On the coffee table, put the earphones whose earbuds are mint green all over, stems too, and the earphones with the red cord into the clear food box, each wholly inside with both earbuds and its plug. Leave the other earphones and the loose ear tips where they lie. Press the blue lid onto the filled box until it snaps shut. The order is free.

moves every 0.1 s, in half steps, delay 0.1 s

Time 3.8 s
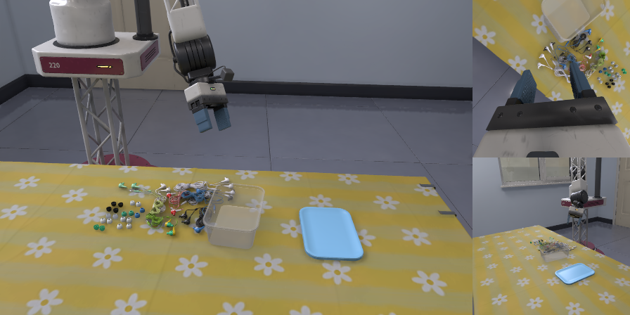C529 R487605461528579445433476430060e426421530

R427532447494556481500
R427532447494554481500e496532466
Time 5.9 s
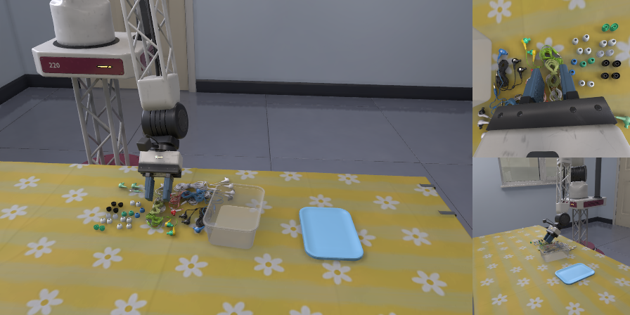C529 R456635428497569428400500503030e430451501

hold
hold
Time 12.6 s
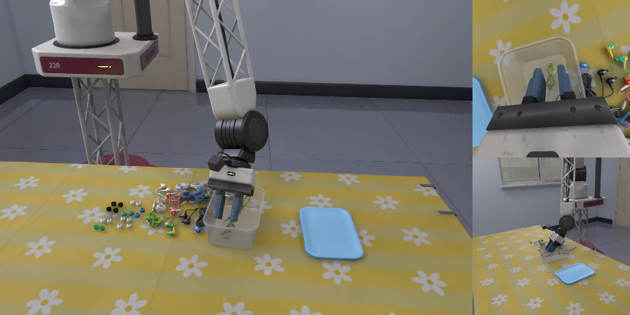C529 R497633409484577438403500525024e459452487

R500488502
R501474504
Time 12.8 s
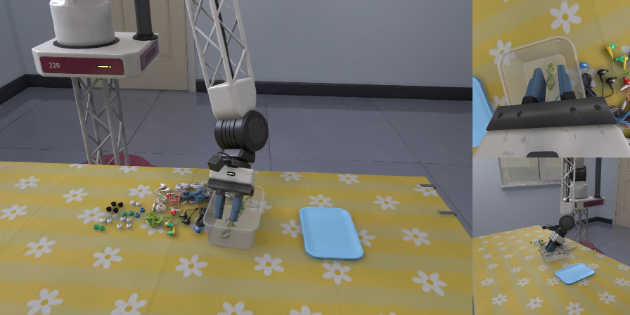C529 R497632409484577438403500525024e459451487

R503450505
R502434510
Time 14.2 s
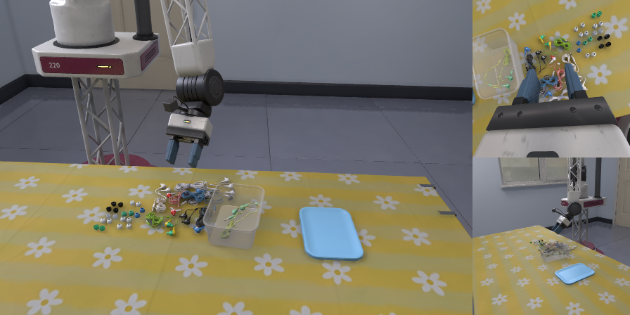C529 R468617440481570431404500527045e443433508

R490512512
hold
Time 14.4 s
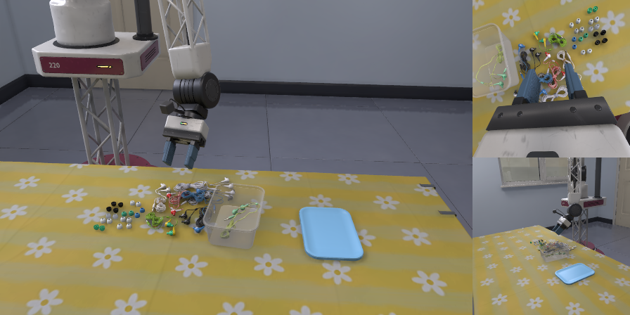C529 R466619443481570431404500527045e443434508

R500500500
hold
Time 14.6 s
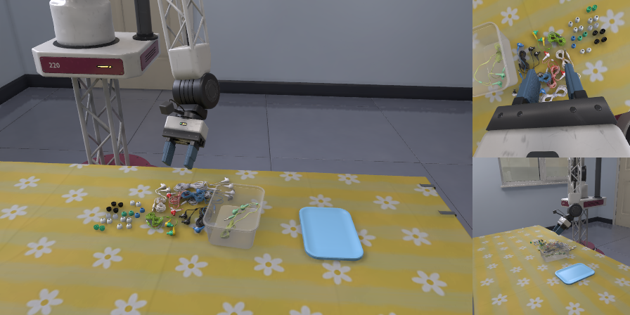C529 R466619443481570431404500527045e443434509

hold
hold
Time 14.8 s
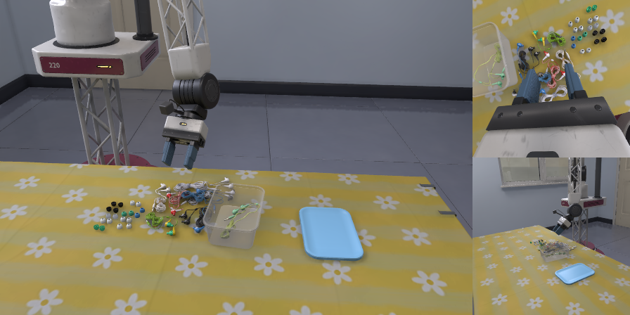C529 R466619443481570431404500527045e443434508

R495528485500500500482
R491556471
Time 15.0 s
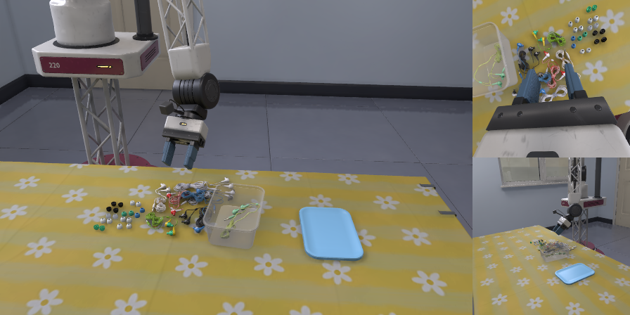C529 R466620442481570431404500527045e443434508

R489564468
R491558471
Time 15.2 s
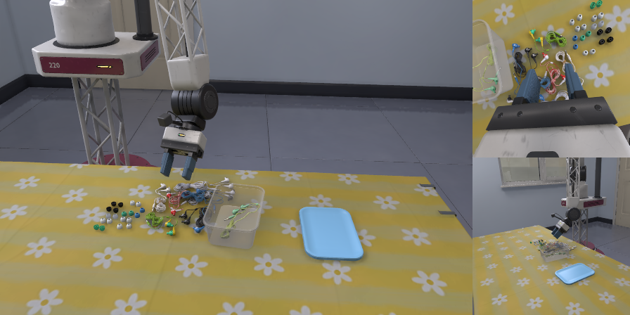C529 R465628438480570431404500527037e444443503

R494550481
R495542487
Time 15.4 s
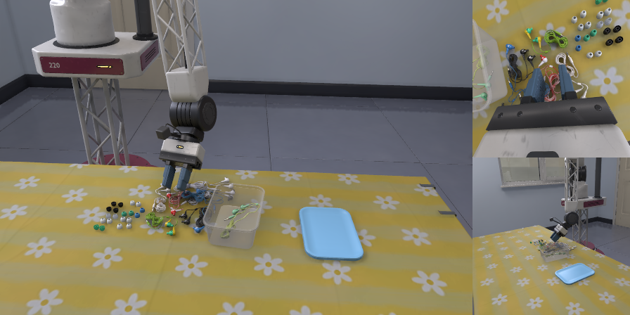C529 R464633436480570431404500527027e445446501

R498532490
R499522494
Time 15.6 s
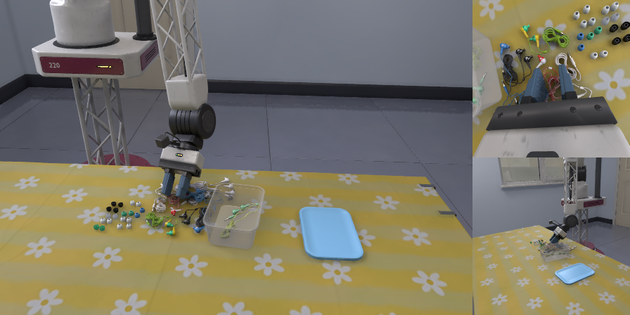C529 R464637435480570431404500527027e446450499

R500510498
hold
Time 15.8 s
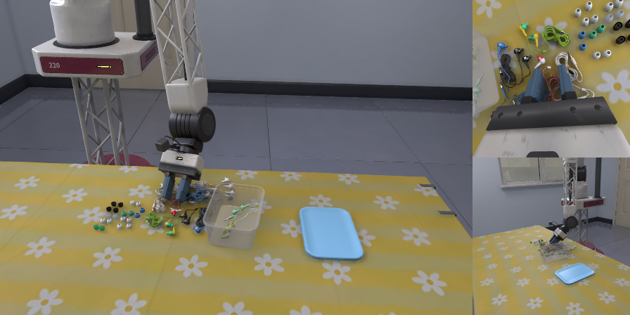C529 R464638434481570431404500527026e446452498

R500506500500500500473
hold
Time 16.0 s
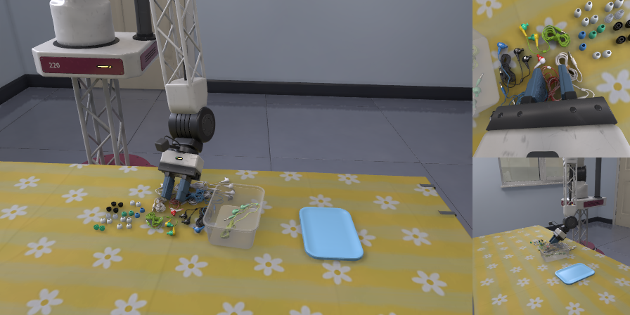C529 R464638434481570431404500527026e446452498

hold
hold
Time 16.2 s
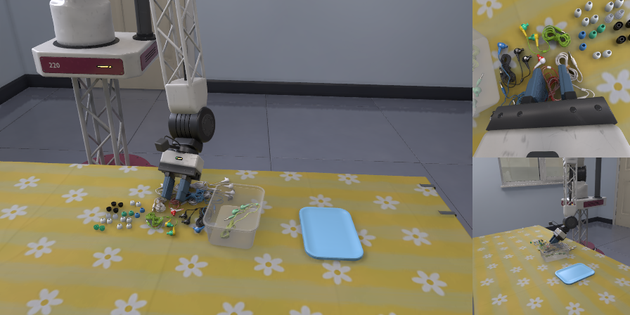C529 R464638434481570431404501527026e446452498

R498508500
hold
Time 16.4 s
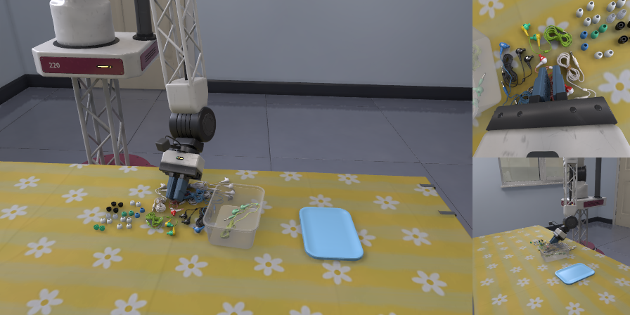C529 R465638434481570431404501527003e446452498

hold
hold
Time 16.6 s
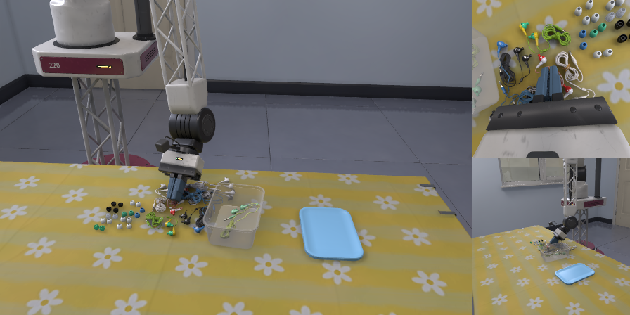C529 R464639434481570431404501527001e446453498

hold
hold
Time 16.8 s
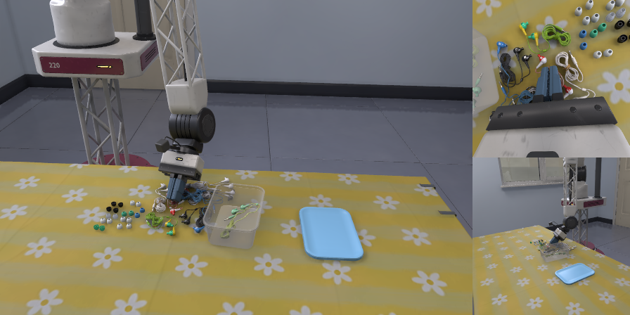C529 R464639434481570431404501527001e446453498

R491490486
R484476475
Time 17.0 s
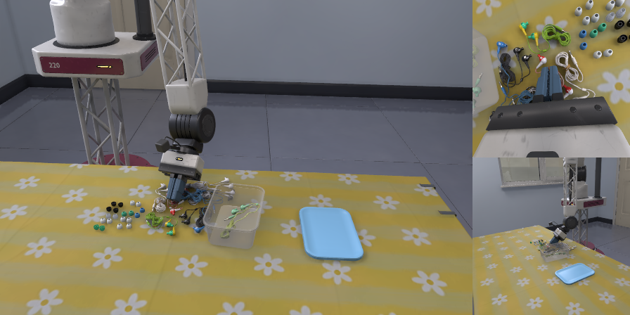C529 R464639434481570431404500527001e446453498

R486458476
R492444483e484450502
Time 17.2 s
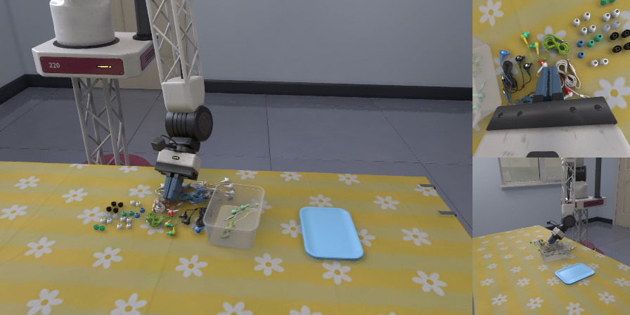C529 R462636431481570431404500527001e444451497

R505426487
R516416490
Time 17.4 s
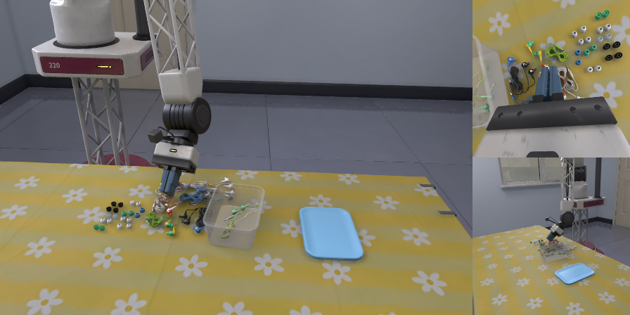C529 R462629429481570431404500527001e442446498

R528412490
R537416490
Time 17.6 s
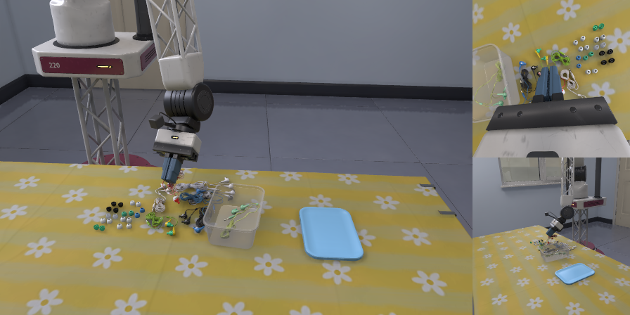C529 R464619429481570431404500527001e440438500

R550420485
R561430480
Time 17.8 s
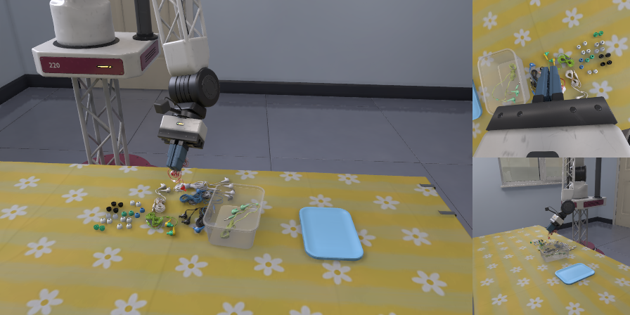C529 R468610427481570431404500527001e439431503

R570450476498498500500
R573470471496494501500
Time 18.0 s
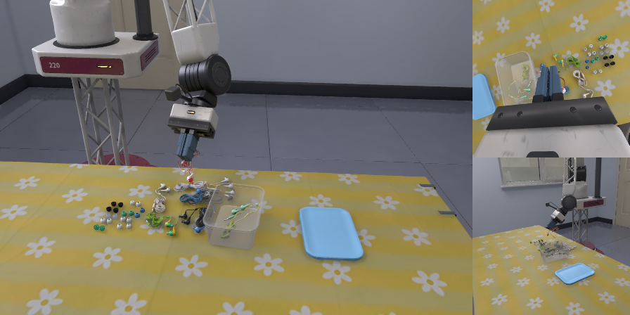C529 R475603425481570431404500527001e441426505

R577488468496490501500
R580500466496490501500
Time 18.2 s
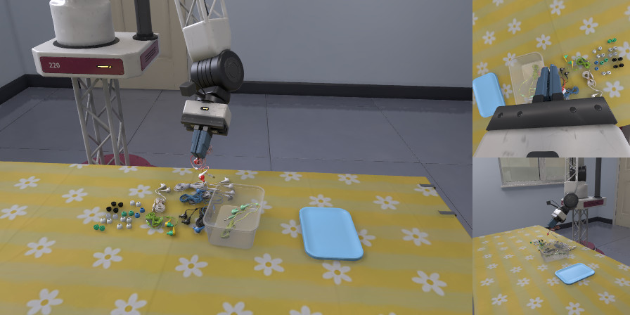C529 R484601422483568429403501524001e444425505

R575504467496492501500
R565504471496492501500
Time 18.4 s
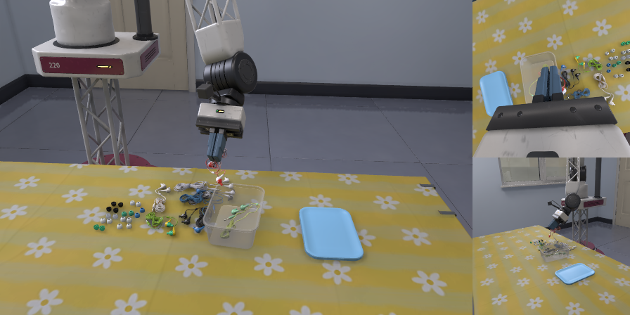C529 R492601418485567428402500521001e447427504

R552504478496494501500
R541502483498496500500
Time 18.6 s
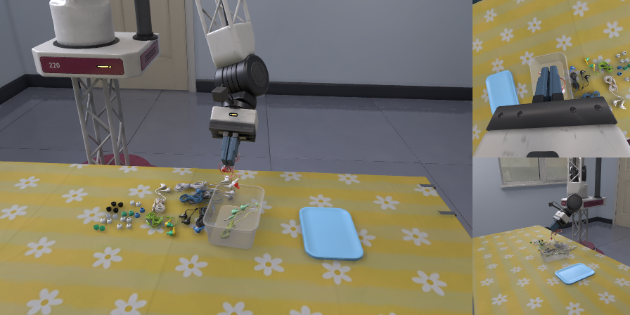C529 R499601416486566427402500518001e451429503

R528502490498496500500
R517502494
